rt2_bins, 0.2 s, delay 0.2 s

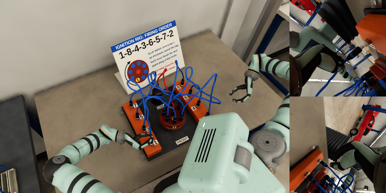R 362 -423 159, 21 81 -54, -98 14 -16, 23, tips 13 22 105, 20 57 105, 5 57 105. L 356 42 153, 0 -100 -4, 100 0 -4, 2, tips 14 -26 105, 21 -41 105, 3 -39 105. Base. Camera 3 212 1052, 52 -22 -83, -43 -90 -3

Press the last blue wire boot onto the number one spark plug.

0 128 128 128 128 128 128 184 128 128 128 128 128 128 128 128 128 128 128 123 128 128 128 255 128 128 128 128 128 128 128 128 128 128 128 128
